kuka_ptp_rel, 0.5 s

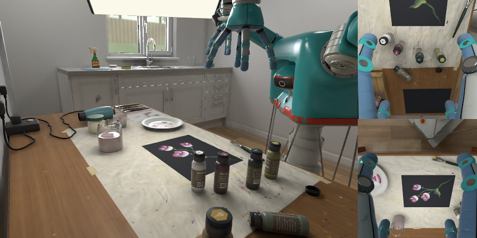R joints 120 23 -68 84 116 -98 1, 350 57 330, 0 0 -100, 0 100 0, 126, tips 0 -73 123, 72 0 123, 0 72 123, -72 0 123. L joints 111 102 -82 122 -62 98 -45, 334 379 297, 0 0 -100, 0 -100 0, 126, tips 0 73 123, 73 0 123, 0 -73 123, -73 0 123. Torso joints 354. Camera 394 929 316, 14 -95 -28, -99 -16 2

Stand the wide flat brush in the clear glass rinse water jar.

R: PTP_REL {A1 -1.54, A2 4.14, A3 0.85, A4 5.32, A5 0.36, A6 -0.17, A7 1.12}
L: PTP_REL {A1 -1.86, A2 -1.30, A3 -0.50, A4 2.76, A5 -0.33, A6 -2.67, A7 1.40}
L: GRIP(106.3)
L: SET_thumb({thumb_x 0.0, thumb_y -13.4, thumb_z 0.3})
L: SET_index({index_x -13.5, index_y 0.0, index_z 0.4})
L: SET_middle({middle_x 0.0, middle_y 13.5, middle_z 0.4})
L: SET_ring({ring_x 13.5, ring_y 0.0, ring_z 0.4})
